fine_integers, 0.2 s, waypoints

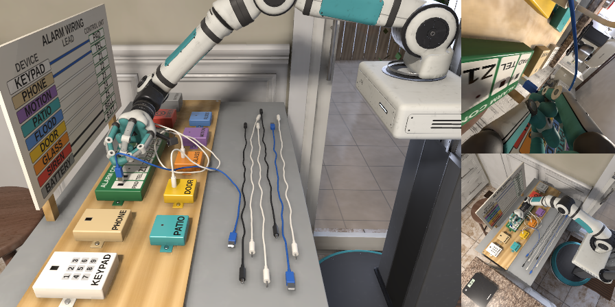R 763 180 938, 15 92 -37, 42 28 86, 17, tips 0 32 88, 5 5 142, -2 -8 126, -8 6 144, 17 5 105. Base. Camera 472 915 1377, 4 -87 -49, -100 -4 -1
76334,17999,93783,-6681,-24128,-16839,1704,0,3174,8821,464,454,14177,-236,-782,12599,-766,589,14365,1687,486,10481,0,0,0

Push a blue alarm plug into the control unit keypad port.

76402,18328,93678,-6674,-24683,-15822,1735,0,2779,10010,-769,1157,13118,-1131,-1506,11166,269,-320,13460,2027,657,9424,45,8,8
